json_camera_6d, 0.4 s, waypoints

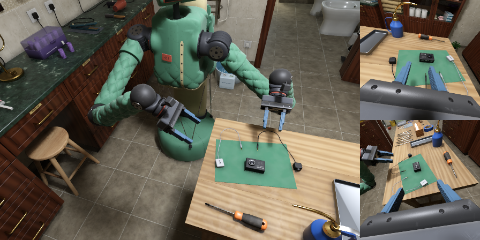R 45 37 764, 81 55 19, -34 72 -61, 85. L 358 26 833, -26 93 -25, -92 -16 35, 45. Camera 753, -7 -68 -73
{"right": {"position": [0.045, 0.037, 0.764], "rotation": [0.472, -0.431, -0.769, -0.338, 0.717, -0.609], "gripper": 0.085}, "left": {"position": [0.358, 0.026, 0.833], "rotation": [-0.287, -0.324, -0.902, -0.922, -0.163, 0.352], "gripper": 0.045}}

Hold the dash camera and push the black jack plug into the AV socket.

{"right": {"position": [0.166, 0.077, 0.764], "rotation": [0.616, -0.364, -0.698, -0.294, 0.716, -0.633], "gripper": 0.082}, "left": {"position": [0.336, 0.042, 0.863], "rotation": [-0.243, -0.191, -0.951, -0.944, -0.177, 0.277], "gripper": 0.036}}
